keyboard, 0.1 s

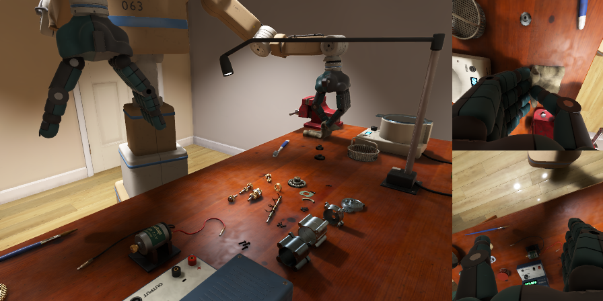R -233 126 541, 0 100 0, 87 0 48, 156, tips 0 -96 181, 43 93 184, 14 93 184, -14 93 184, -43 93 184. L 403 253 1087, 6 100 -4, -84 7 54, 0, tips 0 19 179, 43 -5 183, 14 -5 183, -14 -5 183, -43 -5 183. Camera 1094, 0 33 94, 100 0 0

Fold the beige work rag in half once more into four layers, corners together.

L> a5 f5 w4
